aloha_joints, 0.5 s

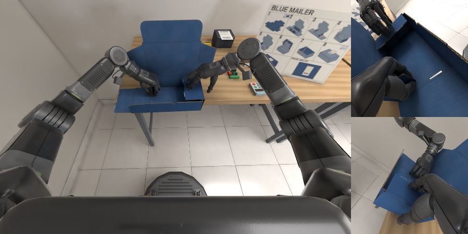R joints 57 34 -41 85 97 -81 -52, 499 -112 940, 1 22 -98, 2 98 22, 81, tips 15 2 126, 21 96 127, 4 100 126, -12 98 121, -28 97 106. L joints 63 32 -56 76 92 -77 -56, 524 117 876, 1 -2 -100, -1 100 -2, 0, tips 19 -43 122, 20 -55 124, 4 -51 123, -12 -48 120, -28 -52 110. Torso joints 279. Base. Head 0 55. Camera 85 -1 1355, 53 0 -85, 0 -100 0
[1.107, 0.552, -0.969, 1.331, 1.610, -1.347, -0.978, 0.00, 0.019, -0.043, 0.122, 0.020, -0.055, 0.124, 0.004, -0.051, 0.123, -0.012, -0.048, 0.120, -0.028, -0.052, 0.110, 1.003, 0.591, -0.716, 1.488, 1.685, -1.412, -0.911, 0.85, 0.015, 0.002, 0.126, 0.021, 0.096, 0.127, 0.004, 0.100, 0.126, -0.012, 0.098, 0.121, -0.028, 0.097, 0.106, 0.279, 0.000, 0.000, 0.000, -0.002, 0.959]

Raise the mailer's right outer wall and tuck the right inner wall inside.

[1.090, 0.547, -0.985, 1.314, 1.593, -1.338, -0.992, 0.00, 0.021, -0.073, 0.104, 0.020, -0.035, 0.115, 0.005, -0.045, 0.120, -0.012, -0.047, 0.119, -0.028, -0.053, 0.110, 1.022, 0.561, -0.726, 1.450, 1.686, -1.429, -0.941, 0.64, 0.015, 0.006, 0.123, 0.021, 0.085, 0.124, 0.004, 0.085, 0.125, -0.012, 0.085, 0.121, -0.028, 0.087, 0.109, 0.278, 0.000, 0.000, 0.000, -0.003, 0.958]
